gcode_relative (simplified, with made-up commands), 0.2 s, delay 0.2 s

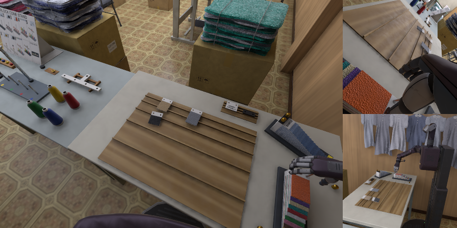R 365 -384 894, 4 -2 -100, 19 98 -1, 77, tips 12 -6 105, 18 84 105, 3 84 105, -10 84 102, -23 83 88. Base. Head 15 54. Camera 120 15 1437, 56 16 -81, 26 -96 0

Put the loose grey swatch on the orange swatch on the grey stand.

G91 G1 X23.0 Y42.2 Z-0.2 A0.0 B0.0 C0.0 S77.5
